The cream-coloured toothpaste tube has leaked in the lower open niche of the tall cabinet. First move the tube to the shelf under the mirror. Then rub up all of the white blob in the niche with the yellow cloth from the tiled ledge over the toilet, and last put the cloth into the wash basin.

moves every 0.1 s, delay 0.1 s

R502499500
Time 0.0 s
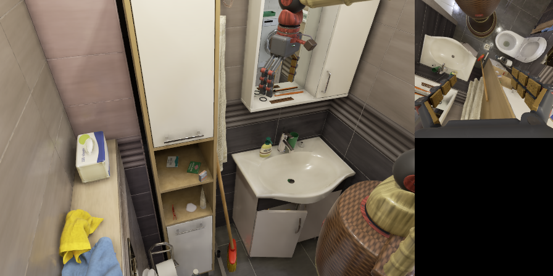C537 R557603455500600500427500431132e633518385

R501505498501498498500
R500515495502494496500
R499526492502490493500
R498534490503487491500
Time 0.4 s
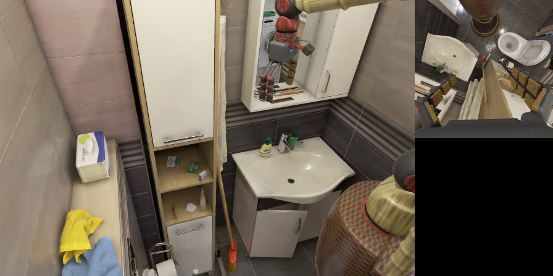C537 R556608454504600502432505427132e631519385

R497539489504486489500
R496540488504486489500
R496539488504485490500
R496538489504485490500
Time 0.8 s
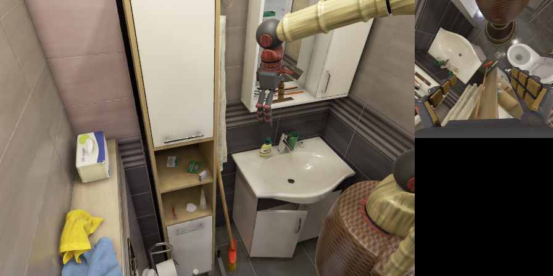C537 R554626449520597510451519415132e624521389

R496539489503486490500
R494539490503486490500
R493539491504485490500
R492538491504485490460
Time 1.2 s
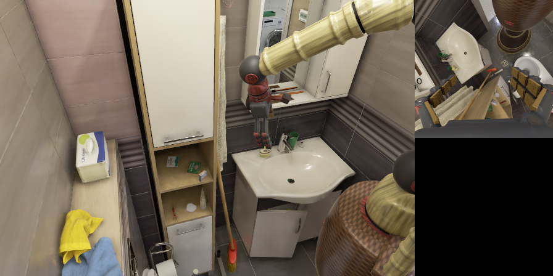C537 R551644445532592522475530408132e612525392

R492538491504486490460
R492538491504486490460
R491538492503485490500
R491538492503485490460
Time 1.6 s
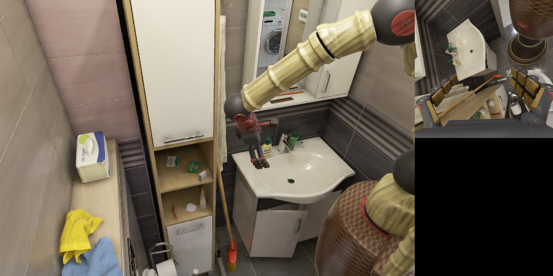C537 R546661441541584535501538408126e595533393

R490538493504485490460
R489538493504485490460
R487538494504485490460
R487538495503486490460
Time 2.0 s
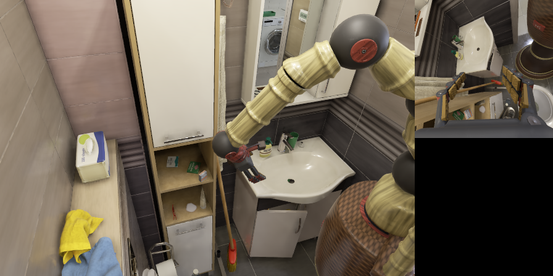C537 R540679438545575549528541413091e578545391

R487537497503486490460
R486537498504485490460
R486537498504485490466
R485537498503485490500
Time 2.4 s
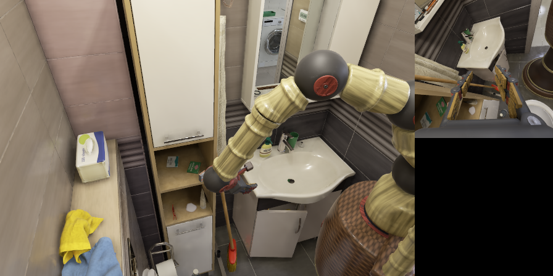C537 R533696437544564563553539424054e561562387

R483536500503485490500
R483536501504485490500
R483536503504485490500
R482536504503484490500
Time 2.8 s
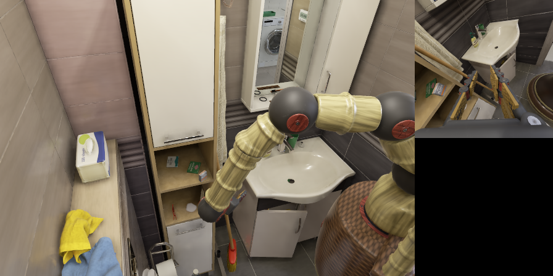C537 R525713436539553576574532440034e548581382

R481535506503484490500
R481535507504485490500
R480535508504485490500
R479534509503484490500
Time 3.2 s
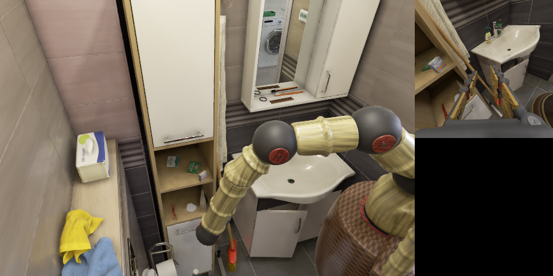C537 R516729439529542586589521460034e540602379

R480533511503484490500
R480532513503485490500
R480532514504485490500
R479531516504484490500
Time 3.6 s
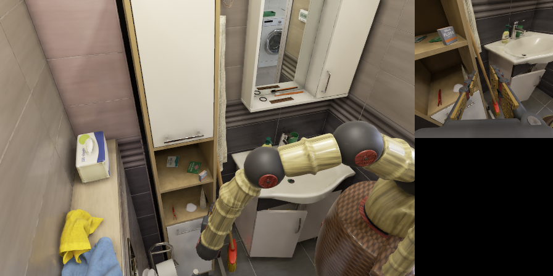C537 R507745444515534593598506481034e537622379

R479531517503484490500
R479530518503485490500
R482525516503487492500
R487519513502489494500
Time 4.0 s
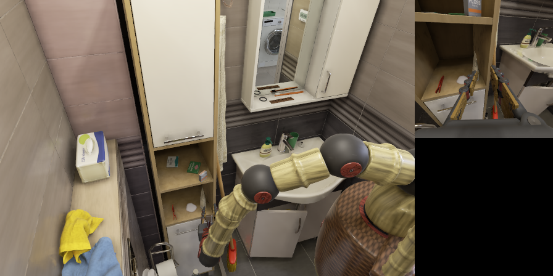C537 R497759451500527596600491503034e536641382

R492509509501493496500
R498501504
hold
hold
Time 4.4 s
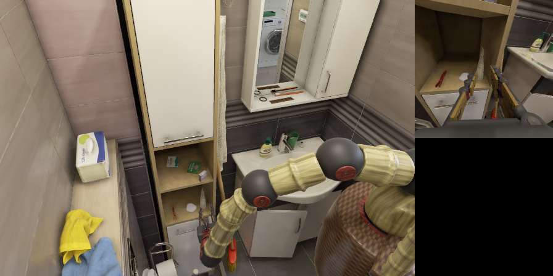C537 R494763453494526596598485510034e537648384

R501498501
hold
hold
R502496501
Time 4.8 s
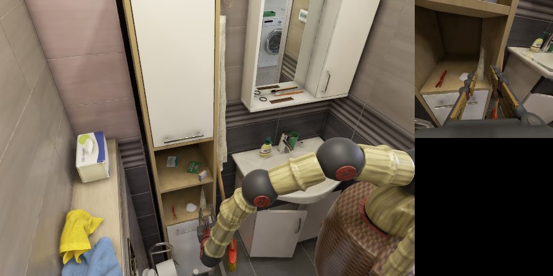C537 R494763454494526596598486511034e537648384

hold
hold
hold
R498499509500500501495
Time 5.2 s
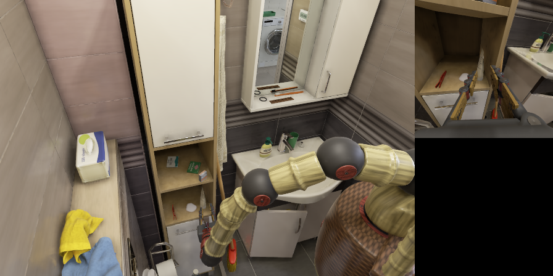C537 R494763454493526596598486511034e537647385

R496500518
R494500526500500501500
R494500528500499501500
R495500525
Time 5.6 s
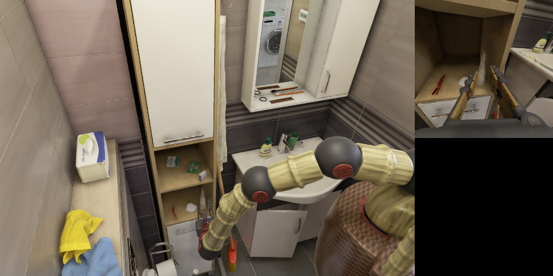C537 R492764463493526596599487510030e538649389

R497500519
R498499516
R500498517500500501500
R500499517
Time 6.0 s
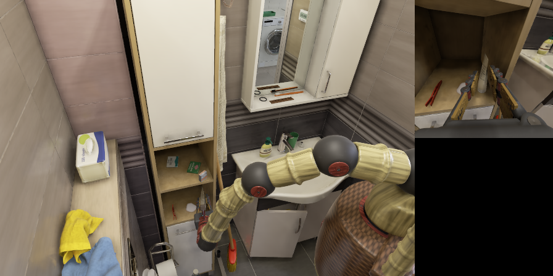C537 R490764471493526596599487511029e539651396

R500499517
R500499516
R500499513500500500484
R502498508
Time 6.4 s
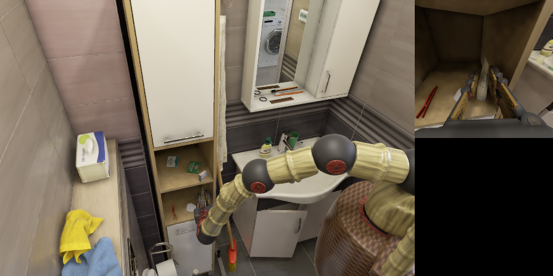C537 R490765479493526596599487511029e540653401

hold
hold
hold
hold
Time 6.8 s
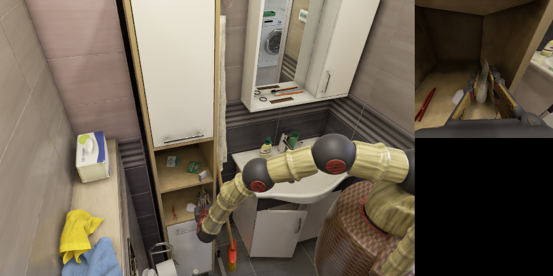C537 R490765480493526596599487511018e540653402

hold
hold
hold
R502497499
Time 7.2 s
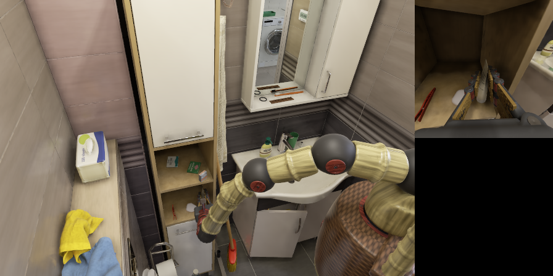C537 R490765480493526596599487511018e540653402

hold
hold
hold
R502491494
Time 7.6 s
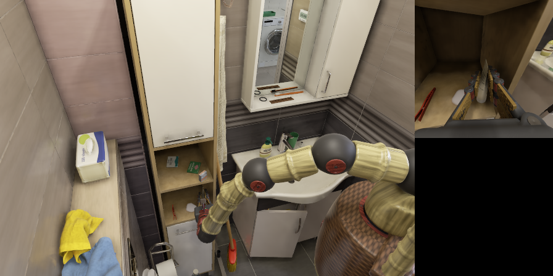C537 R490765480493526596599487511018e540653402

R503484486
R503483472
R505487459
R506488451
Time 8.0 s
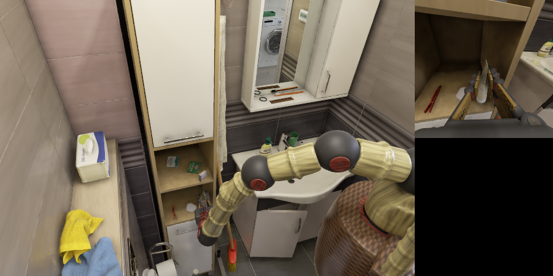C537 R491760471492526596599488511018e538647398

R510485451
R521476463500500500500
R532467479
R539461494500500500500
